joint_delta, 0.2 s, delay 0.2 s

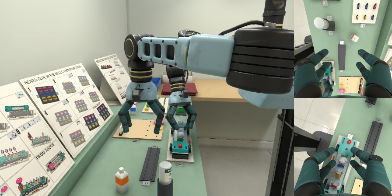R joints 102 25 -114 115 -75 46 -120, 339 39 113, -14 39 -91, 94 34 0, 36, tips 18 -26 131, 19 26 131, -19 26 131, -19 -26 131. L joints 103 61 -98 109 -83 91 48, 453 259 202, 0 0 -100, 100 2 0, 69, tips 19 43 131, 19 -43 131, -19 -43 131, -19 43 131. Torso joints 673. Base. Camera 345 814 450, 16 -95 -28, -99 -16 -1

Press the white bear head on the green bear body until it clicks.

R476485522465536551378499t500500501i500500500m500500500 L500500500500500500500501i500500500m500500500r500500500 B500500500
